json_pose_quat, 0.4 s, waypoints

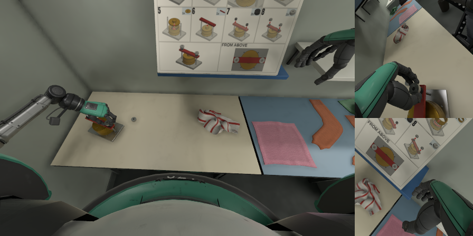R 417 -378 1194, 0 1 -100, 98 18 1, 65, tips 15 7 124, 21 86 126, 4 86 125, -13 87 122, -28 89 109. L 391 362 895, 1 1 -100, -15 99 1, 21, tips 16 -29 124, 24 -64 125, 6 -66 125, -10 -42 57, -21 -41 52. Base. Head 2 55. Camera 77 3 1431, 55 2 -83, 4 -100 0
{"right": {"position": [0.417, -0.378, 1.194], "rotation": [0.001, -0.642, -0.767, -0.004], "gripper": 0.065, "thumb": [0.015, 0.007, 0.124], "index": [0.021, 0.086, 0.126], "middle": [0.004, 0.086, 0.125], "ring": [-0.013, 0.087, 0.122], "little": [-0.028, 0.089, 0.109]}, "left": {"position": [0.391, 0.362, 0.895], "rotation": [0.003, -0.077, 0.997, 0.003], "gripper": 0.021, "thumb": [0.016, -0.029, 0.124], "index": [0.024, -0.064, 0.125], "middle": [0.006, -0.066, 0.125], "ring": [-0.010, -0.042, 0.057], "little": [-0.021, -0.041, 0.052]}, "base": [0.000, 0.000, 0.000], "head": [0.038, 0.967]}

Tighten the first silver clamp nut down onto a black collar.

{"right": {"position": [0.419, -0.378, 1.193], "rotation": [0.002, -0.642, -0.767, -0.004], "thumb": [0.015, 0.006, 0.124], "little": [-0.028, 0.089, 0.110]}, "left": {"position": [0.394, 0.359, 0.896], "rotation": [0.000, 0.255, 0.967, 0.001], "gripper": 0.006, "thumb": [0.015, -0.045, 0.119], "index": [0.022, -0.058, 0.123], "middle": [0.006, -0.060, 0.123], "little": [-0.021, -0.041, 0.051]}, "head": [0.044, 0.970]}
